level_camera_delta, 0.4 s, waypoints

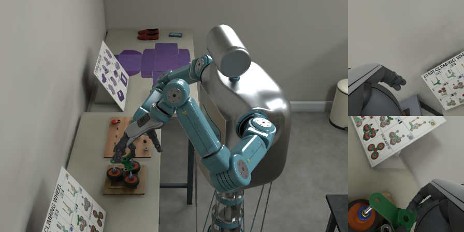R -213 1329 1540, 0 100 0, -86 0 -51, 14, tips 17 26 107, 17 67 108, 7 44 63. L -95 845 1016, 0 100 0, 96 0 29, 96, tips 15 12 123, 21 -106 124, 4 -106 125. Base. Camera 1437, 0 58 82, 100 0 0

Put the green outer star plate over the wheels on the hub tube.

R500510501494498500486t501506497i501492497m500500501 L500500501 B500500500
